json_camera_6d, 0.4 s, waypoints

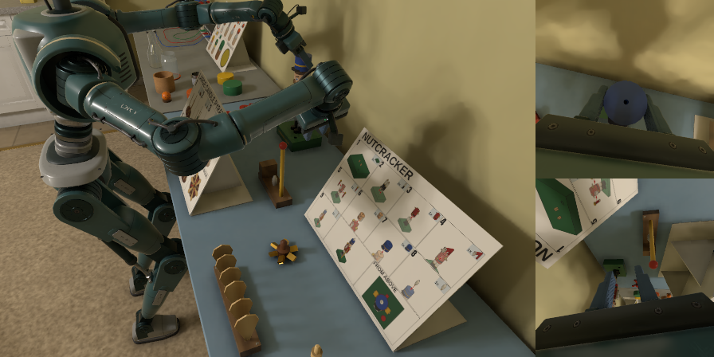R 115 -114 853, -2 33 95, -90 40 -16, 33. L 123 -390 1164, 55 50 67, 36 58 -73, 55. Base. Camera 1474, 0 -79 -62
{"right": {"position": [0.115, -0.114, 0.853], "rotation": [0.433, 0.855, -0.284, -0.901, 0.403, -0.159], "gripper": 0.033}, "left": {"position": [0.123, -0.390, 1.164], "rotation": [0.750, -0.647, -0.138, 0.364, 0.579, -0.730], "gripper": 0.055}, "base": [0.000, 0.000, 0.000]}

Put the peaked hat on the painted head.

{"right": {"position": [0.114, -0.113, 0.853], "rotation": [0.433, 0.855, -0.284, -0.901, 0.403, -0.159], "gripper": 0.033}, "left": {"position": [0.123, -0.382, 1.170], "rotation": [0.747, -0.649, -0.144, 0.365, 0.581, -0.727], "gripper": 0.042}, "base": [0.000, 0.000, 0.000]}
